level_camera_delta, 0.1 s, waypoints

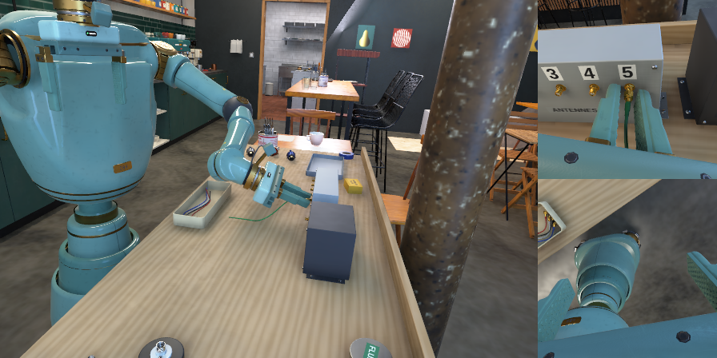R -304 94 598, 0 100 0, -50 0 -87, 110. L 107 335 767, 93 36 -5, -17 31 -93, 16. Base. Camera 1255, 2 35 94, 100 -5 0

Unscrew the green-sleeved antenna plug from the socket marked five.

R500500500500500500500 L498500498569499487500 B500500500
